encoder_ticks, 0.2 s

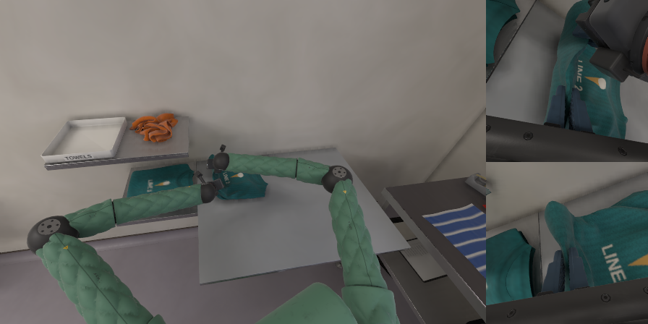R joints 101 13 -100 85 -117 60 82, 946 173 112, 65 22 -73, 10 -97 -20, 8. L joints 113 50 -116 121 43 -53 -71, 822 171 106, 79 -17 -59, 9 -92 38, 7. Torso joints 491. Base. Camera 33 123 966, 73 -9 -67, -10 -99 2
3201,2198,912,3014,715,2728,2976,8,3335,2615,731,3424,2541,1440,1235,7,491,0,0,2048

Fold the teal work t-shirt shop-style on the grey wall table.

3228,2228,918,3046,755,2752,2963,4,3366,2591,741,3436,2585,1408,1217,5,489,0,0,2048
